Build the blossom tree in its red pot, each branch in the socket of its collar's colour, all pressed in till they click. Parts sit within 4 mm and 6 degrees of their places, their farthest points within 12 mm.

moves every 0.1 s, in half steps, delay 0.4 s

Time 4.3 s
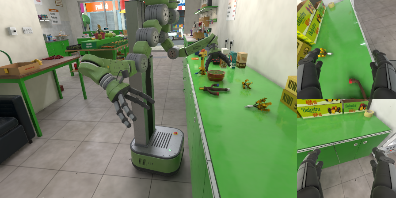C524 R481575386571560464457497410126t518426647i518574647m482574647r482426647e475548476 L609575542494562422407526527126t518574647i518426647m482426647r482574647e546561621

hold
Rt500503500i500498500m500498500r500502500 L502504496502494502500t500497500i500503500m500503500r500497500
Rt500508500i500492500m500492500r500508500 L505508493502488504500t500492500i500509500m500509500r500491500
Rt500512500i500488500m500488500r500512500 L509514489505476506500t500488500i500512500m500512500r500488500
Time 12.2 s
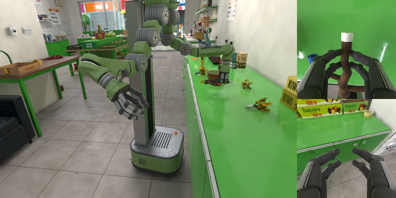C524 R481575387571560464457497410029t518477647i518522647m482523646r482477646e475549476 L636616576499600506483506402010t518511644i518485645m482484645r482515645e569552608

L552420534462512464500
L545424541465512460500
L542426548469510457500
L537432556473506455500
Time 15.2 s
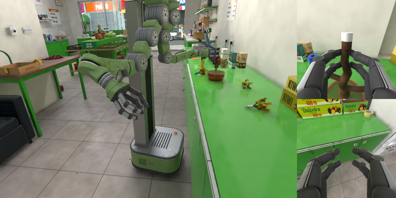C524 R481574387571560464457497410029t518477647i518522647m482523646r482477646e475549476 L652571653600503492492498400010t518511644i518485645m482484645r482515645e527569614

L502510502
L500512502500500500500
L500514502
L500514502
L500512502
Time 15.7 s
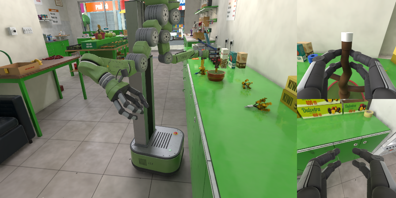C524 R481574387571560464457497410029t518477647i518522647m482523646r482477646e475549476 L653572653600502493493498400010t518511644i518485645m482484645r482515645e527569615

L500508502
hold
hold
hold
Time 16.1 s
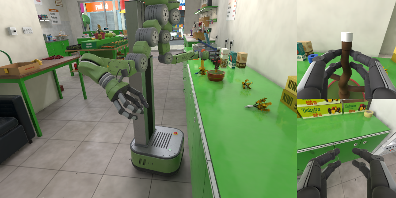C524 R481574387571560464457497410029t518477647i518522647m482523646r482477646e475549476 L653575653600502493493498400010t518511644i518485645m482484645r482515645e527569615

L500508502
L500516502
L500524502
L500528502
L500528502
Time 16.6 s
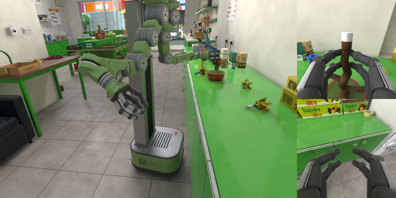C524 R481574387571560464457497410029t518477647i518522647m482523646r482477646e475549476 L653576653600502493493498400010t518511644i518485645m482484645r482515645e527569615

L500528502
L500528502
L500538500
L500544500t500461469m500555450r500446451
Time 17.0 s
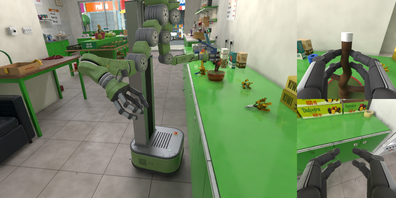C524 R481574387571560464457497410029t518477647i518522647m482523646r482477646e475549476 L653581653600502493493498400010t518511644i518485645m482484645r482515644e527570615

L500546500
L500548500
hold
hold
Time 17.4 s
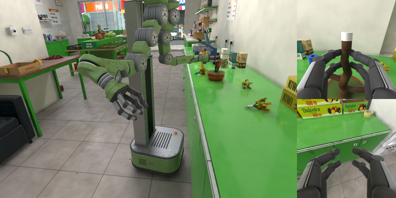C524 R480575387571560464457497410029t518477647i518522647m482523646r482477646e475549476 L653582653600500493493499400010t519511644i518485645m482485645r482515644e528571616

L498540500
L494528501t499465472i500551452m500550453r500449453
L494480503t499471477i500546456m500543459r500455458
L488466499t499514507i500494504m500491506r500507505
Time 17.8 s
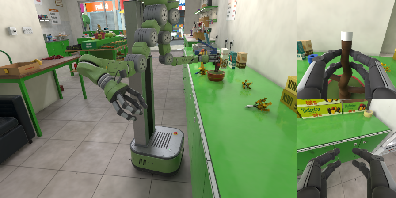C524 R480575387571560464457497410029t518477647i518522647m482523646r482477646e475549477 L653583653600499493493499400010t519510644i518485645m482485645r482515644e529571616

L486466502t500514507i500497504m500494506r500504505
L492478503i500493504m500496505r500503504
Lt500489496i500517492m500517492r500483492
Lt500468481i500540469m500540469r500461470
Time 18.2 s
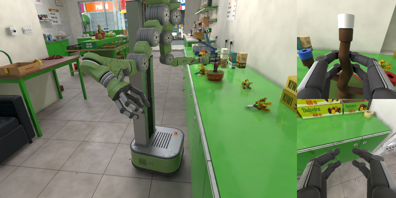C524 R482574388571561464457496410029t518477647i518522647m482523646r482477646e475549476 L655588654600502493493498400000t519502640i518494642m482497640r482506641e528571616

Lt500459467i500550447m500551445r500451447
L500500500t500465470i500546451m500547449r500454451
Lt500464470i500546452m500547451r500454453
Lr500454454
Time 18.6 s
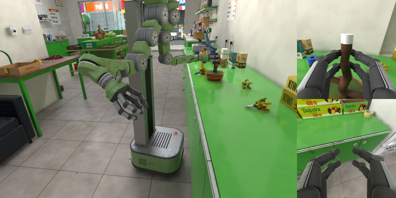C524 R481575387571560464457497410030t518477647i518522647m482523646r482477646e475549476 L652582653600502493493498400008t518514646i518490646m482491647r482509646e527571615

Lt500465471
L496500502
Lt500468475i500543459m500544458r500457460
Lt500487494i500520489m500521488r500480489
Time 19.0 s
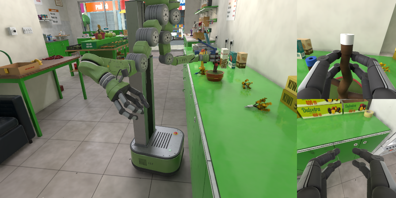C524 R481575387571560464457497410030t518477647i518522647m482523646r482477646e475549476 L654582653600502493493498400000t518505643i518497642m482496643r482504642e528571616

Lt500507503i500492503m500493502r500507503
Lt500514503i500486503m500487502r500513503
Lt500518503i500481503m500482502r500518503
Lt500520502i500479502m500480502r500521502
Lt500512501i500485501
Lt500506500
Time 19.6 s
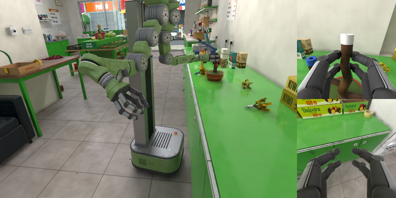C524 R481574387571560464457497410030t518477647i518522647m482523646r482477646e475549476 L654582653600502493493498400000t518507644i518496643m482494644r482505644e528571616

Lm500496500
hold
hold
hold
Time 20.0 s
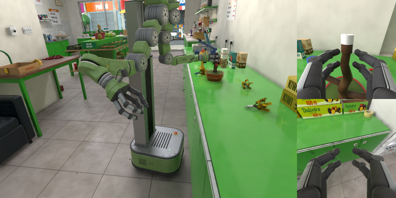C524 R481574387571560464457497410030t518477647i518522647m482523646r482477646e475549476 L653582653600502493493498400039t518529647i518474647m482474647r482526647e528571615

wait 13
L496500502
L492500503
L484500504
L476500503
L468502504
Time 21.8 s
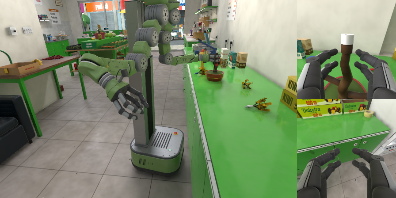C524 R481574387571560464457497410030t518477647i518522647m482523646r482477646e475549476 L653582653600502493493498400044t518530647i518470647m482470647r482530647e528571615

L462502506
L460500504
L460500504
L464502504
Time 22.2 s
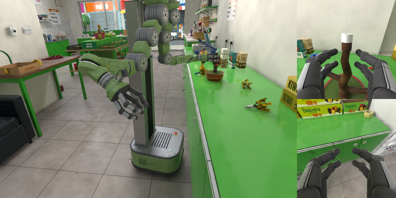C524 R481574387571560464457497410030t518477647i518522647m482523646r482477646e475549476 L649582654600502493493498400044t518530647i518470647m482470647r482530647e526570613

L468500504
L476502505
L486500504
L494500503
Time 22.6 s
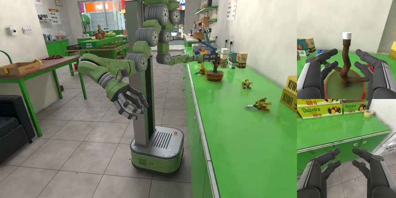C524 R481574387571560464457497410030t518477647i518522647m482523646r482477646e475549476 L640582654600502493493498400044t518530647i518470647m482470647r482530647e522569608

L498502502
hold
hold
L493502507500500504500t500498500i500501500m500501500r500499500
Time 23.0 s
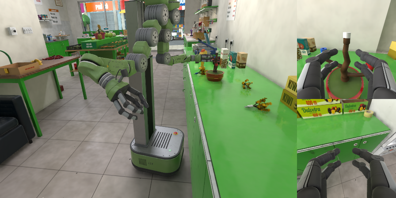C524 R481574387571560464457497410030t518477647i518522647m482523646r482477646e475549476 L635582655600502493493498400044t518530647i518470647m482470647r482530647e521568604

L481506512501500512500t500495500i500505500m500505500r500495500
L466512520503500524500t500495500
L455518529504502534500t500495500i500505500m500505500r500495500
L448524538505502542500t500495498i500507498m500507498r500493498
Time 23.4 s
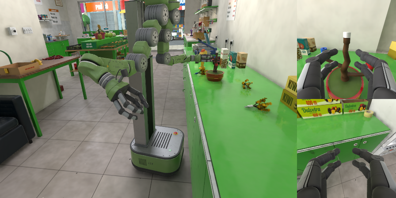C524 R481574387571560464457497410030t518477647i518522647m482523646r482477646e475549476 L635582655600502493493498400044t518530647i518470647m482470647r482530647e521568604

L447526544503502548500t500480493i500528489m500529489r500472489
L451528548504502552500t500495499i500506499m500507499r500494499
L457528549506502552500t500505502i500494502m500494502r500506502
L463528550506502552500i500486505r500514505
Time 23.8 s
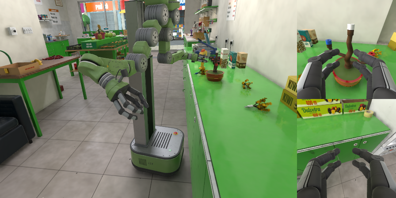C524 R481575387571560464457497410030t518477647i518522647m482523646r482477646e475549476 L627585659597522492492499400032t518524647i518475647m482475647r482525647e524566600

L472526552506500554500t500506502
L480526553506500554500r500503501
L486528554506502552500
L492528555506502552500
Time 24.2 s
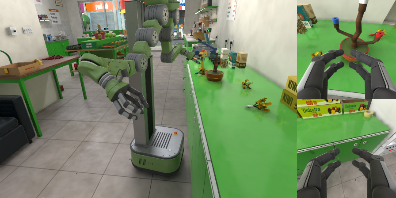C524 R481574387571560464457497410030t518477647i518522647m482523646r482477646e475549476 L616592669582556492491500400020t518519646i518483645m482483645r482517645e530565604

L498528555506502552500
L506528556506502552500
L514530557506502552500
L521530558508502549500
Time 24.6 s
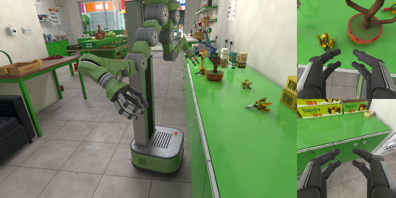C524 R481574387571560464457497410030t518477647i518522647m482523646r482477646e475549476 L610599681555584495490500400028t518523647i518478646m482478646r482522646e536565618

L525530558508502549500
L528526551505502546500
L527522545504502538500
L522518534505502526500
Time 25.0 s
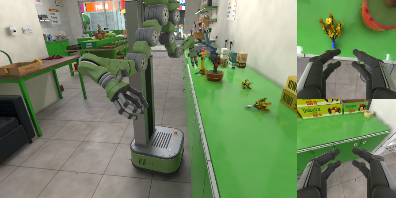C524 R481574387571560464457497410030t518477647i518522647m482523646r482477646e475549476 L611606693518598498488500401028t518523647i518478646m482478646r482522646e549562635

L512512521504500516500
L505506509
hold
hold
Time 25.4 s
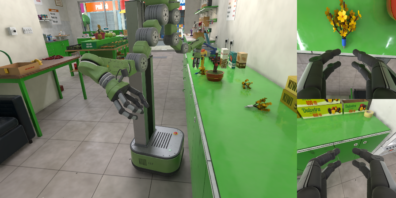C524 R481574388571560464457497410030t518477647i518522647m482523646r482477646e475549476 L615611703489599501487499401029t518523647i518478646m482478646r482522646e567555650

hold
L500500500
hold
hold
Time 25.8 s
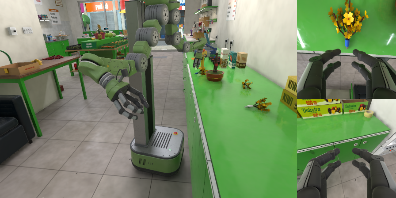C524 R481574388571560464457497410030t518477647i518522647m482523646r482477646e475549476 L617613706482598502487500401029t518523647i518478646m482478646r482522646e571553653

hold
hold
hold
L498500500
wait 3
L502508502500500502500
L506516501501500506500
L510526499501502510500
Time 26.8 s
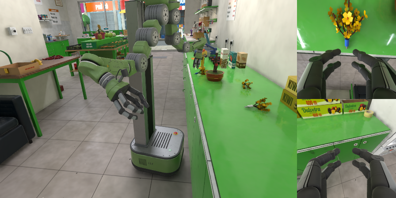C524 R481574388571560464457497410030t518477647i518522647m482523646r482477646e475549476 L616613706482598503487500401029t518523647i518478646m482478646r482522646e571554652

L514534498501502512500
L514540498502500514500
L516540498502500514500
L514534498501500510500
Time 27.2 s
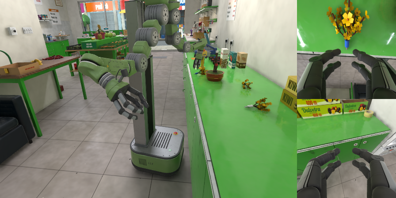C524 R481574387571560464457497410030t518477647i518522647m482523646r482477646e475549476 L617615706479598503487500401029t518523647i518478646m482478646r482522646e572554653

L510528501501500508500t500497500i500502501m500502501r500498501
L504518502501500506500t500495500i500504501m500504501r500496501
L502510500t500495500r500495500
Lt500495500i500506500m500506500r500494500
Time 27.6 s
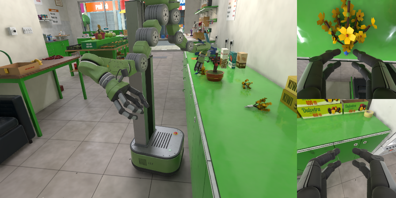C524 R481574388571560464457497410030t518477647i518522647m482523646r482477646e475549476 L620622705469595504487500401029t518523647i518478646m482478646r482522646e579552655

L500502500t500495500i500506500m500506500r500494500
Lt500495500i500506500m500506500r500494500
Lt500495500i500506500m500506500r500494500
Lt500500499i500501499m500506499r500494499
